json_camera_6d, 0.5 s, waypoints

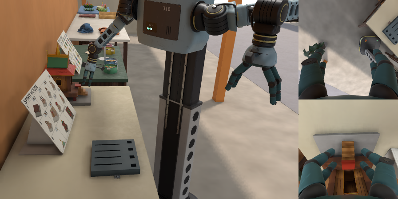R -404 -114 1810, -30 91 28, 19 35 -92, 60, tips 19 -38 131, 19 38 131, -19 38 131, -19 -38 131. L 296 -24 805, -6 91 40, -75 -31 58, 112, tips 19 66 131, 19 -66 131, -19 -66 131, -19 66 131. Base. Camera 1500, 6 -91 -40
{"right": {"position": [-0.404, -0.114, 1.810], "rotation": [0.936, 0.220, 0.274, 0.188, 0.346, -0.919], "gripper": 0.060, "thumb": [0.019, -0.038, 0.131], "index": [0.019, 0.038, 0.131], "middle": [-0.019, 0.038, 0.131], "ring": [-0.019, -0.038, 0.131]}, "left": {"position": [0.296, -0.024, 0.805], "rotation": [-0.658, 0.268, -0.704, -0.751, -0.308, 0.584], "gripper": 0.112, "thumb": [0.019, 0.066, 0.131], "index": [0.019, -0.066, 0.131], "middle": [-0.019, -0.066, 0.131], "ring": [-0.019, 0.066, 0.131]}, "base": [0.000, 0.000, 0.000]}

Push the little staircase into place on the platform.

{"right": {"position": [-0.427, -0.050, 1.830], "rotation": [0.935, 0.220, 0.278, 0.190, 0.353, -0.916], "gripper": 0.060, "thumb": [0.019, -0.038, 0.131], "index": [0.019, 0.038, 0.131], "middle": [-0.019, 0.038, 0.131], "ring": [-0.019, -0.038, 0.131]}, "left": {"position": [0.296, -0.024, 0.805], "rotation": [-0.658, 0.267, -0.704, -0.751, -0.308, 0.584], "gripper": 0.112, "thumb": [0.019, 0.066, 0.131], "index": [0.019, -0.066, 0.131], "middle": [-0.019, -0.066, 0.131], "ring": [-0.019, 0.066, 0.131]}, "base": [0.000, 0.000, 0.000]}
